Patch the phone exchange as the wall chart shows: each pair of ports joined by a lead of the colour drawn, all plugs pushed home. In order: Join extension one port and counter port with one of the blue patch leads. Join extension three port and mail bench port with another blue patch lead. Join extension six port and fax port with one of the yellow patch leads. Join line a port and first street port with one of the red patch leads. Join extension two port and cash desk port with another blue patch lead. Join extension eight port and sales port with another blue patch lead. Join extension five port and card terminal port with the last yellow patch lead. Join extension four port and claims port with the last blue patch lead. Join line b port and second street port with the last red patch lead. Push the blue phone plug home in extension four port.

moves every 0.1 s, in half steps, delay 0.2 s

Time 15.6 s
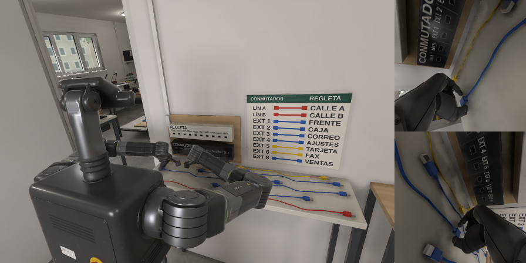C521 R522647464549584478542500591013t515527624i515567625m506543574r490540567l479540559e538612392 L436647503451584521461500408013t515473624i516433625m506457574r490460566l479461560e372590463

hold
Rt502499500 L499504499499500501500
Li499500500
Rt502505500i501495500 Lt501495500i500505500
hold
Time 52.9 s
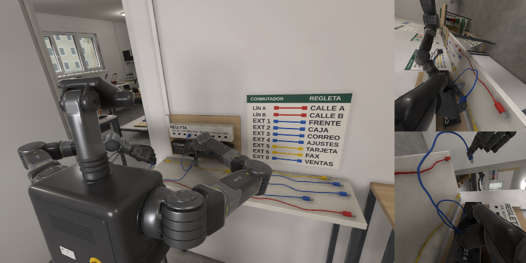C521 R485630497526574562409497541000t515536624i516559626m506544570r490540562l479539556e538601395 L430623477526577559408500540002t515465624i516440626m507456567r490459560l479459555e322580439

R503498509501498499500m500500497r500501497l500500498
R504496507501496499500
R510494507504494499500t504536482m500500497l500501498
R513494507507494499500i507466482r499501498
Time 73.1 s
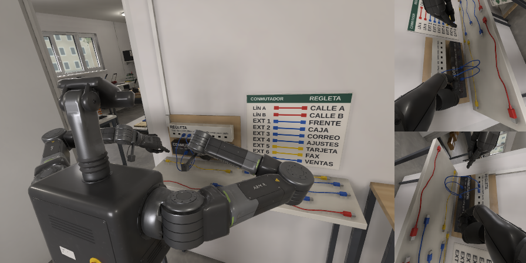C521 R506610445555577534448500586000t524574601i520587627m506543574r490540566l478539560e558592371 L437610478488577563402500480000t525421596i522389622m507457574r490460566l479460560e341573453

Rt500501499i500513497
Rt500500499
Ri500507498
Ri501506497
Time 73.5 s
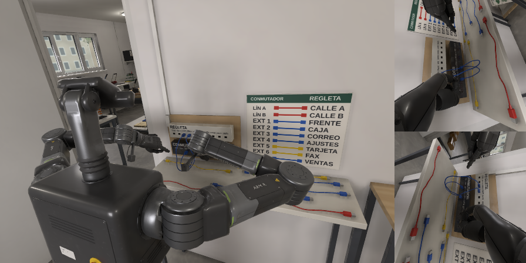C521 R506610445555577534448500586000t525579597i521604624m506543574r490540566l479539560e558592371 L437610478488577563402500480000t525421596i522389622m507457574r490460566l479460560e341573453

hold
R500498497500502500500i500503499 L499498499
R502506496501506501500 L494506503500494497500
R506520494504512504500 L486520508500488494500
R514544495508524506500 L471544516502476490500
R521564493511538509500 L457564524500462486500
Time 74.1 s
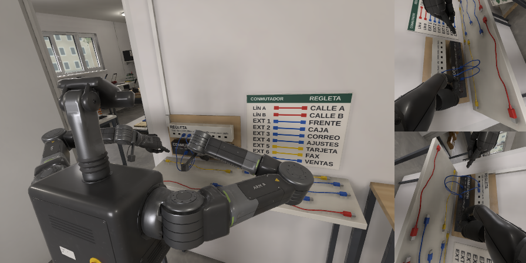C521 R506610445555577533450499586000t525579596i522612622m506543574r490540566l479539560e557592372 L436610479487577563402501479000t525421596i522389622m507457574r490460566l479460560e341573453

R526582498515548513500 L448584535500452480500e487546493
R531588504517552512500 L449588545502448479500
R532580516515550510500e479554509 L468580553502452482500
R530566532511544509500 L487566559502456487500
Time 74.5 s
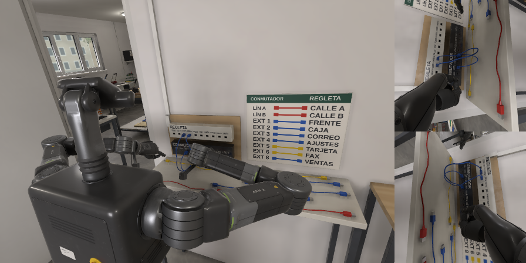C521 R509620444557578526467492594000t525579596i522613621m506543574r490540566l479539560e556602370 L430620483481578560409508461000t525421596i522389622m507457574r490460566l479460560e337581451

R530550549507538507500 L511550564500462492500
R528542559504532504500 L525540567499468493500
R527532560504526504500 L531530564500472494500
R523526553503522503500 L525526556500476497500
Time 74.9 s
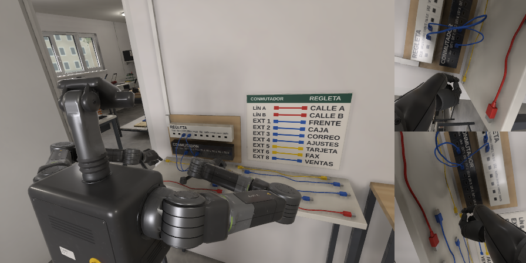C521 R517637450558581513505481598000t525579596i522613621m506543574r490540566l479539560e551611374 L424638496471581551430519431000t525421596i522389622m507457574r490460566l479460560e343589454

R516516537503516503500 L519516537500484497500
R509510521503510500500 L512508522500490497500
R505502509503506500500 L505502509
R501498501 Le508496503
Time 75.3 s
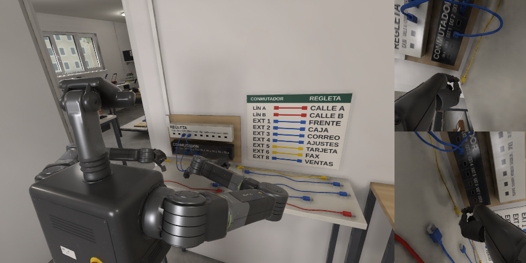C521 R521644461557582504521480596000t525579596i522613621m506543574r490540566l479539560e546615380 L429644507465582545444520420000t525421596i522389622m507457574r490460566l479460560e354593459

L501498499
hold
hold
hold
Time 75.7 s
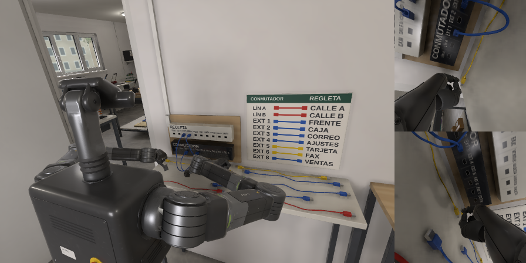C521 R522644462557582504524479595000t525579596i522613621m506543574r490540566l479539560e545615381 L430644509465582545445520419000t525421596i522389622m507457574r490460566l479460560e356593459

R503502506 L503500509
R508506514e500494506 L507504519
R514512526 L511508531500498500500
R518514533500498500500 L513512537
R513518529 L511516531e522500506
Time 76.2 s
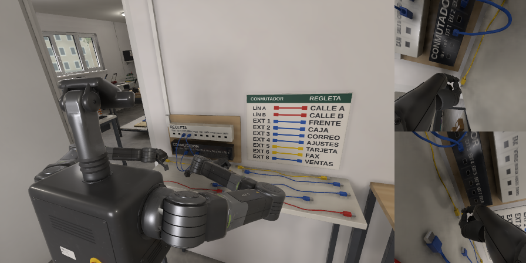C521 R522645463557582504524479595000t525579596i522613621m506543574r490540566l479539560e545615382 L430645510465582545445521419000t525421596i522389622m507457574r490460566l479460560e357594460

R508520517 L507518519e514504503
R501520504 L501516504503500500500e506508500
R499516496 L497516491
R496508490 L493508481
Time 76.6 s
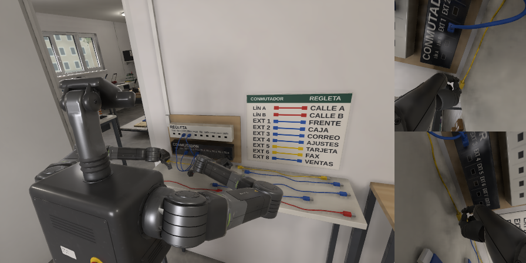C521 R525649470557582504523480595000t525579596i522613621m506543574r490540566l479539560e543615383 L433648517464582544446520418000t525421596i522389622m507457574r490460566l479460560e360594461

R495504486 L491502476i501498499
R495502483i502498501 L489500471i501497499
R496500484i503496502 L487500471i502494497
R496500484i504494503 L487500471i502494497
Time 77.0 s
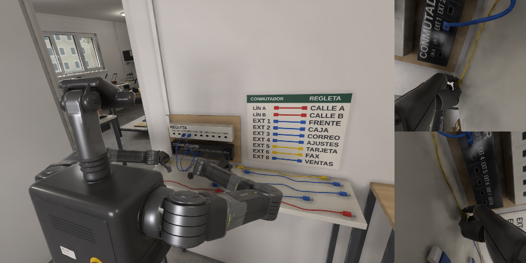C521 R525651468557582504523479595000t525579596i521615620m506543574r490540566l479539560e543617383 L432651515464582545446521419000t525421596i521388621m507457574r490460566l479460560e359596460

R495498486i503493503 L488496473i502497499
R495490489i502492503 L492486480i500503501
R497480491i501492503 L496474487i499505502
R500472497i499494502 L500468494
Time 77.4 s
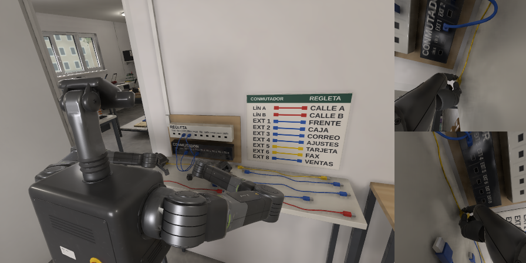C521 R524651466557582505523478595000t525579596i523614621m506543574r490540566l479539560e544617381 L430651510464582545446521419000t525421596i523382619m507457574r490460566l479460560e356597459

R503468500i497499501 L501468499i499503502e497480503
R500478500i498504499 L500480500i499503502
Ri499506498 Li499501501
Ri500506498
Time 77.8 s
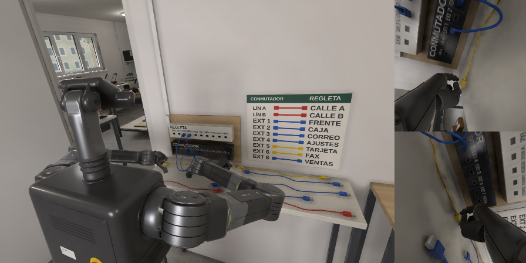C521 R524647465557582504523479595000t525579596i523606624m506543574r490540566l479539560e544616382 L429646508464582545446521419000t525421596i522386621m507457574r490460566l479460560e355594459

hold
hold
R500496500499502501500t491459526i493489503 L501496499499500501500t492541526i494512504
R500494503497504500500t490450528i493484503 L506492500496498501500t490552528i494517504
R498490507494508503500i495486502 L508488503494494503500i495516503
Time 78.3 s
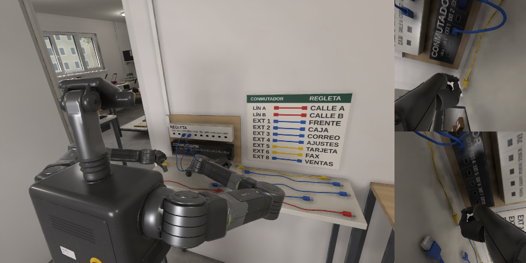C521 R523646465557582504523479595000t525578597i522611622m506543574r490540566l479539560e544615382 L429645508464582545446521418000t525421597i521388622m507457574r490460566l479460560e355593459

R497488511491510503500t496478507i499489500 L513486505493492504500i498510500
R494484514490512504500t499489502i500489500 L515484505490490507500t499511502i500506499
R494484514490514504500t500491501i500488500 L515484505490490507500t500508500i500508499
R494482514490514504500t500497500i500488500 L515484505489490505500t500502500i500511500
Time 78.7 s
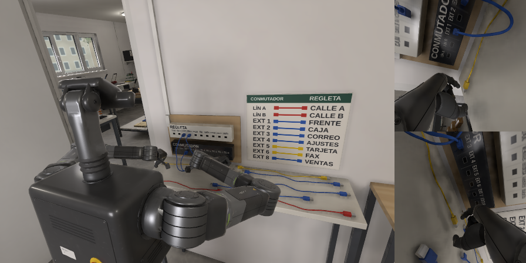C521 R523644467556583497529484595023t515530624i515592625m506543574r490540566l478539560e542614386 L430643509460583539449516415024t515472624i515408626m507457574r490460566l479461560e358592460

R495484513490514504500t500502500i500489500 L515482505489490505500t500498500i500511500
R495484513490514504500i500488500 L515482505490490507500t500498500i500512500
R497484514490512504500t500503500i500488500e475478532 L515486505490490507500t500498500i500512500
R498488516491508503500t500504499i500496499r500501500 L514488509493492504500t500498500i500512500
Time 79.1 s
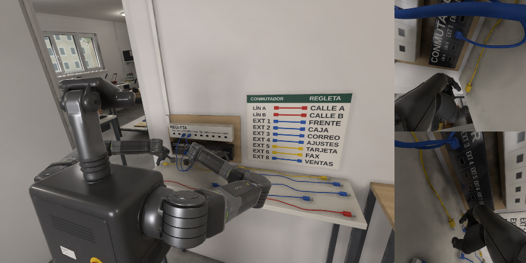C521 R522641470552584485539492592019t515526625i515577626m506543574r490540566l478539560e537612393 L433641510454584529455506411021t515475624i515420626m507457574r490460566l479461560e365590462

R501490516494506503500t501516496i502487497m500500498r500501498l501500498 L511490512494496503500t500492499i501507499m500500499l500500499
R504496516t499500500i500496500m500501500r500501500l501500500 L510494513t499500500i500502500m499500500l500501500
R508496517t501507498i501490498m500500499r500500499l500500499 L510496516t500498499i500505499
R510498516t499492502i498504502m500500501r500500501l500500501 L508498517t501489496i501515496m500500498r500499498l500500498
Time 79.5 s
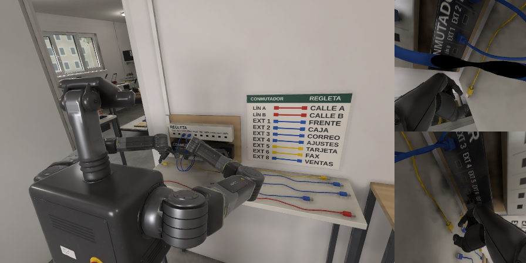C521 R522639473550584478544498590009t516532624i516567625m506543574r490540565l479539559e533609398 L435639511450584523459500409012t516472624i515432625m507457574r490460566l479461560e371589463

R510496516i499502501m500500501 L507498516t500499500i500501500m500499500r500499500l501500500
R505498511 L507498510t500494499i500505499m500499499r500500499l500499499
R504498507 L506496506t499508502i499492502m500500501r500501501l500500501
Lm500500501
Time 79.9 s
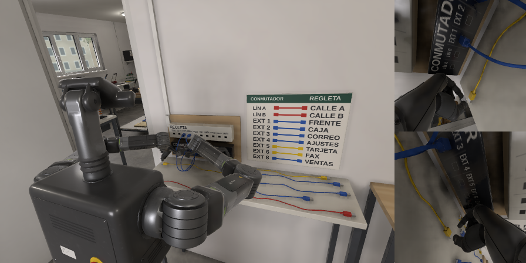C521 R523639477549584477544498590009t515530624i515565626m506543574r490540566l479539559e531608399 L437639515450584522459500409003t516466623i516439624m506456573r490459565l479461559e374589464

L500496500r500500501
Lt500503501
hold
hold
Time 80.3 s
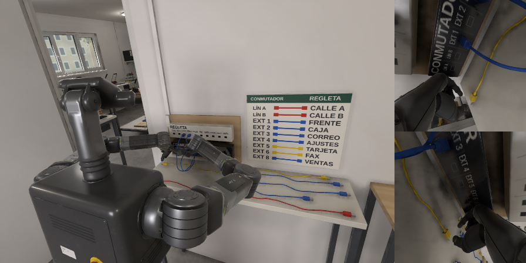C521 R524639478549584477544498590011t515529625i515565626m506543574r490540566l479539560e531607400 L438639516450584523459500409011t515472624i515434625m506456574r490460566l478461559e375589464

R500502497501506501500t501498500i500502500 L501502499503498494500
R499508496501510504500 L501508499506496489500
R496518496501516507500t500498500 L501518499512494483500
R496526496503520509500 L504524499513494479500
R497530494503516506500 L504530499509494483500e489518497
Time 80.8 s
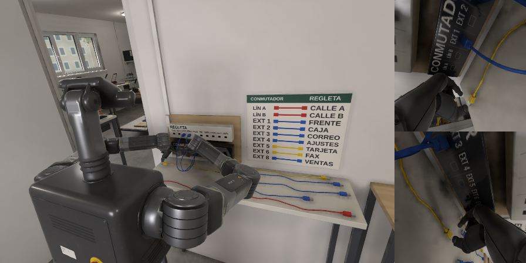C521 R523640478547585476547498588012t515528625i515566626m506544574r490540566l479539560e530608400 L438640516453585523460503408012t515473625i515434625m506456574r490460566l478461559e374590464

R499528496501508504500 L501528499504496490500
R500524497 L501522499
R501514499501502501500 L500514497501500499500
R500508497 L500508497
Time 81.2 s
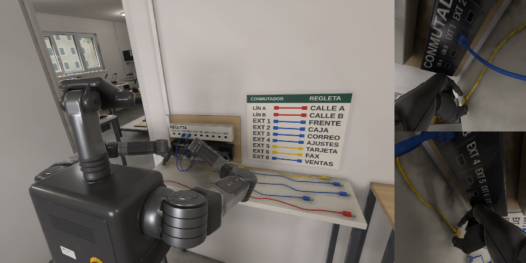C521 R523647477540587472556500583014t515527625i515567626m506544574r490540566l479539560e527611401 L439646517462588528465514407012t515473625i515434625m506456574r490460566l478461559e372594463

L499508499
Rt501500500 Lt503501500
hold
Rt502500500 Lt504502500
Rt501505500i500495500 Lt503496501i500504501
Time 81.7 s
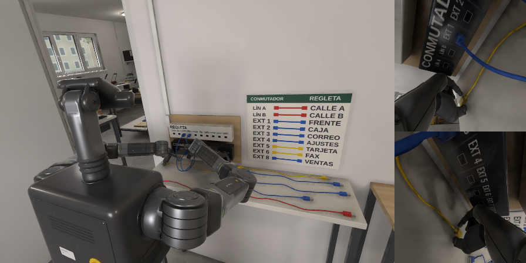C521 R522647477540588473557499582013t514527624i515567625m506544574r490540566l479539560e527612401 L439647516462588528465514408011t513472624i515434625m506456574r490460566l478461559e372595463

Lt502497501i500508501
Rt501506500i500494500 Lt502496501i500505500
Rt501505500i501493500 Lt503494500i501505499
Rt501505500i501492500 Lt503494500
Rt501507498i502489497 Lt504490497i502511497m500500499r500500499l501500499
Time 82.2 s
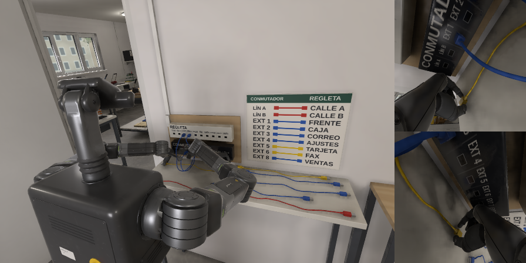C521 R522647477540588473557499582010t514530624i515565626m506544574r490540566l479539560e527612401 L439647516462588528465514408008t512470624i515439626m506456574r490460566l478461559e372595463

Rt503522492i505474490m500500497r500500498l500500498 Lt505481493i503521492m500500497r500500497l501500497
Rt503525490i506470487r500500497l501500497 Lt506477490i504525489
Rt502516494i502481493m500500497 Lt506478492i504521491m500500497r500500497
Rt503518494i499479492m500500497r500500497l501501497 Lm500500497r500500497l501500497
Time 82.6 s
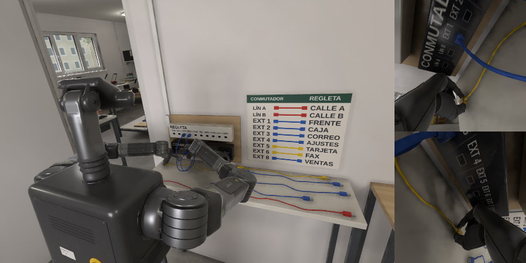C521 R523647477541587474557498582001t515536624i517560626m506544574r490540565l479539559e527612401 L439647517462588528465514408003t511467624i516443625m506456573r490460565l479461558e372595463

Rt505518494i503481493m500500497r500500497 L499502499m500500497
R503506494t504517494i503482493m500500497l500500498 Lt507479493m500500497r500500497
R503500494t504515495i503484495m500500497r500500497l500500498 L500496497t507480493i503519492m500500497r500500497l500500498
R499492496t503513496i501486496m500500497l500500498 L500486497t507481494i503518493m500500497
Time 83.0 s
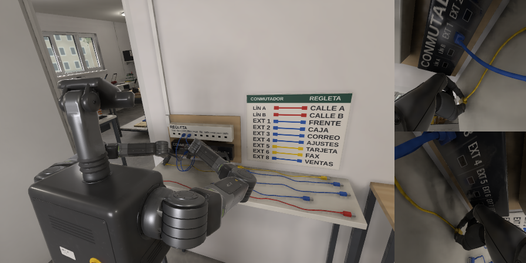C521 R522647478541588474557499582001t514536624i516559626m506544569r490540561l479540555e527612401 L439647517462588528465514408002t511467624i516444625m506456569r490460561l479461555e372595463

R496474493497498500500t503512496i502488496m500500497r500501497l500501498 L500470492m500500497r500499498l500499498
R489454486500496500500t502508498i501491497m500500497l500501498 L499452482501504501500t505488497i502512496m500500497r500499498
R481444468500486497500t502504499i501495498m500501498e523480492 L492444463501510504500t504493499i500506498m500500497
R470446445499474496500m500500501r500501501l500500501e539486477 L484446443500522508500m500499498r499499499l500499499
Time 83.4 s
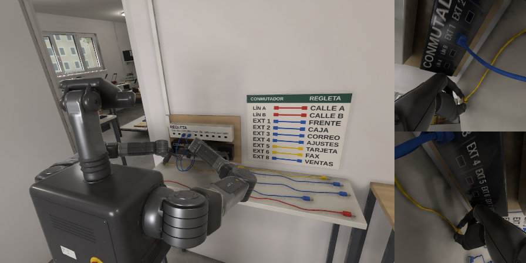C521 R522646477540587472556500583001t515535624i515560626m506544566r490540559l479540553e527611401 L439645516462588528465514408002t513467624i517444625m506456566r490460558l479461553e371594463

R461454424497458494500t501505499m500500502e551494460 L474454423500534511500t502492498i500505498r499498500l500499500
R451464405497442491500t500506498m500500503r500500502l500499502e561500445 L467464404498546516500i500506498m500500501
R447470395497432489500t500509497i501492498m500500501 L464470396498554518500
R446474391497428489500t500511497i501491498m500500499r500500499l501500500 L464474393500560520500t501490497i501509497r500499499e417474471
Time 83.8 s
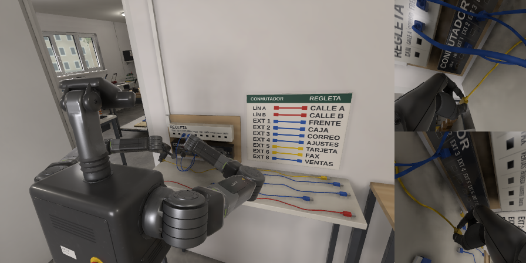C521 R517635468547586480541499591003t517534625i516560626m507544566r490542558l478541553e534609396 L436635506463586534451513414004t514469625i517443625m506455563r490459557l479459551e363589462

R451470405496426490500t501512496i502488496m500500498l500501498 L476470402501564518500t502489496i502511496m500500499l500499499e427472470
R459464428499426490500t501513496i502485496m500501497r500501498 L492464416502566517500t501488496i502512496e437472472
R471456458500424492500t501511497i502487496r499501498l500501498 L514460437504570513500t502486496i502514495e450476473
R481450485500424492500t501510497i502489497 L535452456507572507500t502482494i503517493
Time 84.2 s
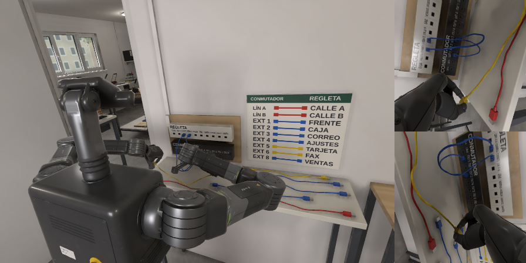C521 R506629449557582506493498600002t516536624i515560626m507544566r490541558l479541553e547608383 L430629487469582549420505440004t514468624i516443625m506455564r490457557l478459552e347583457

R488456508502424493500t500508498i501491497 L550458463506574503500t503481494i503518493
R492466527503424494500t500506498i501493498 L560472465506574500500t503482494i503517493
R499482545501430499500t500505498i501494498m500499502r500500501l501499501 L563490465504570499500
R503498564501436501500t500504499i501495499m500499503r500499503l501499502 L565510463503564500500t503483495i503516494
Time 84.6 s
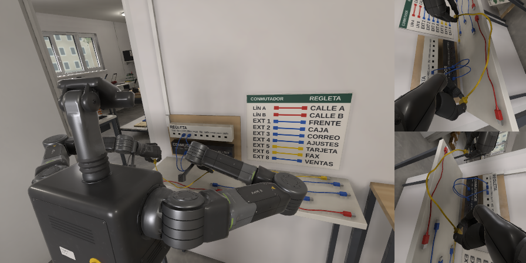C521 R501620445552578536443500582002t516535624i516560626m507545564r490542557l478542551e556602371 L436620476492578562401500486003t513468624i516444625m506455563r490457556l478458551e339579452

R508512575501448501500t500504499m500499504r500499504l501499503 L556520466500552500500
R515520580500462503500t500508498i501493498 L542520474499538499500e521498510
R521524583498476504500t500507498m500500501r500500501 L526512484499524499500t503485495i502514494
R523526580t500505498i500495498 L512504492t503487496i501513495
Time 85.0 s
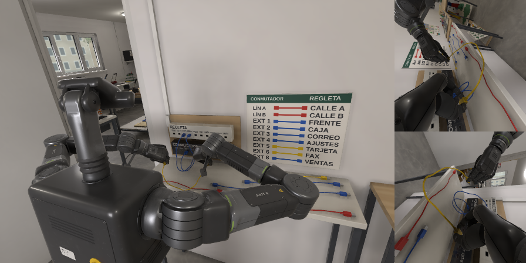C521 R501619457533577555414501550003t516534625i516560626m507544566r490541559l479541553e559600366 L450621469519576562405499530003t512467624i517444625m506455563r490457556l478458551e341579453

R524528577497496503500t500505499m500500501 Lt503492498i501508497r500500499
R524528571 Lt503495499i501504499r499500500
R520522558499500501500t501510497i502491497m499500500e478500538 Lm500500502r500500501l501501501
R513514543499502501500t501514496i502488497m500500498r500501498l500500499 Lt501494498r500501502l501501502
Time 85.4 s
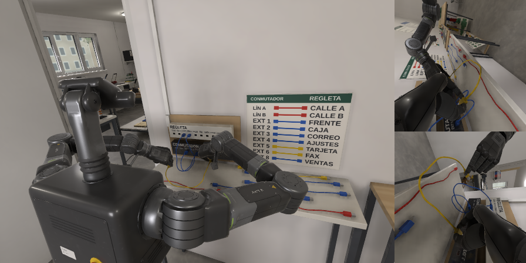C521 R505625474525579556409500540003t515534624i515560626m507544568r490541560l479540554e555601374 L454623467526577559408500540003t512468624i516444625m506455563r490457556l478458551e342579454

R509506527t501511496i501491497m500500497r500501497l500500498 Li500506498m500500502
R504502513t501507498i501493498m500500497
R500500503t501505499i501494499m500500499r500500499 Lt501493499i501507498
Ri501494499m500500501r500500501l500500501 Lt501492498i501508497
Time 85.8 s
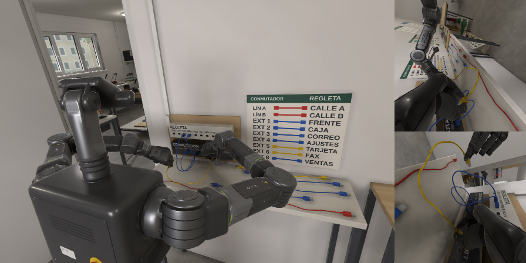C521 R508629484524580555409500541002t515536624i516560626m506544567r490542559l478541554e551601380 L453623467526577559408500540004t513468624i516443626m507455565r490458558l479459553e342579454

Rm500500502r500499502 Lt501491498i501509497m500500499r500499499l500500499
Rt500505498l501500502 Li501508497
Lt501492498
Rt500508498i501492498m500500501r500500501 Lm500500499r500500499
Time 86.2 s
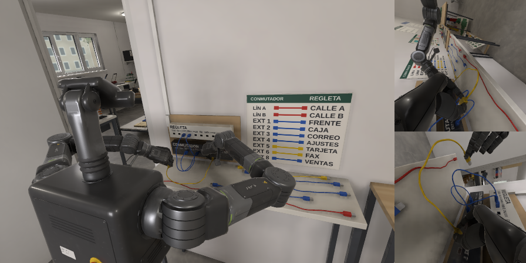C521 R508629485524580555409500541002t516535625i516560627m507544566r490542559l478540553e550602381 L453623467526577559408500540004t513468624i516443625m507455565r490458558l479459553e342579454

R500498503501498501500t501512496i502488496 Li501507498
R501500507t502518494i503483494m500500498r500501498l500500499
R500500511501498504500i503482493m500500497l500500498
R500500511t502518494
